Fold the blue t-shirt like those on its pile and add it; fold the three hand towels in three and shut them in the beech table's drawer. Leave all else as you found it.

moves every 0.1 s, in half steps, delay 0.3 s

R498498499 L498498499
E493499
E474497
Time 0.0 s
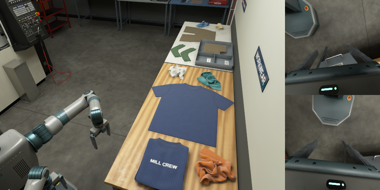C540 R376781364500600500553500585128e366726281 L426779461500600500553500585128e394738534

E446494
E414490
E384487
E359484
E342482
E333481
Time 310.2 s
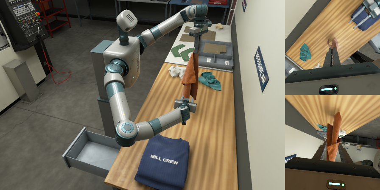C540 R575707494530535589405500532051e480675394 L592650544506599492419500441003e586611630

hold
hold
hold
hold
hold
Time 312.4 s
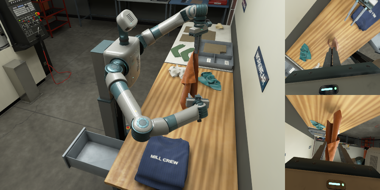C540 R586701496508537593400501509051e498674401 L592650544506599492419500441003e586610630

R524480538496468499500
R516482541496468499500e589498571
R512486547496468499500e587504576
R510488554496468499500e585508583
R510490562496468499500e584494588
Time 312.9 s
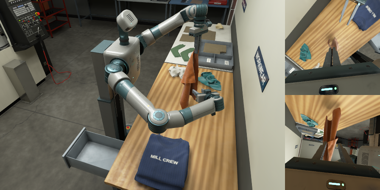C540 R593697502487539591401501485051e518674413 L592650544506599492419500441003e586611630

R513490570496468499500
R514492573497468499500
R514494571497470499500
R508498567497474499500
R500504563497482499500
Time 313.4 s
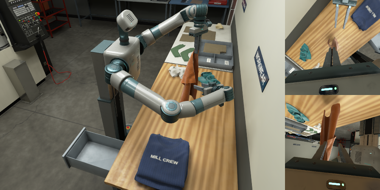C540 R596695514466542584407500462051e536674429 L592650544506599492419500441003e586611630

R484514560497490499500
R471522558e508516516
R463528553e498520501
R462528543e494520494
R469524532
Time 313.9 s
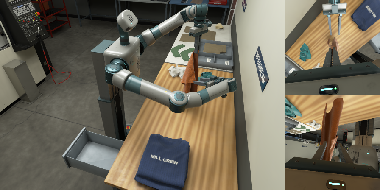C540 R597696528453543577414500448051e547672446 L593650544506599492419500441003e586611630

R477516520
R487508511
hold
hold
hold
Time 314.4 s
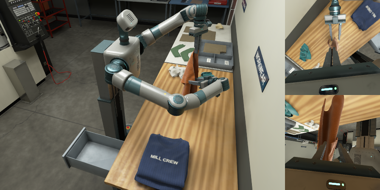C540 R591701536454543577414500448051e546676445 L592650544506599492419500441003e586610630

hold
hold
R495498497
hold
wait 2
R497498499
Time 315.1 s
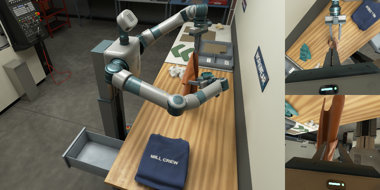C540 R590702536454543577414500449051e546677444 L592650544506599492419500441003e586610630

hold
hold
hold
R494500502499498498479
R495500504499498498460
R495500504
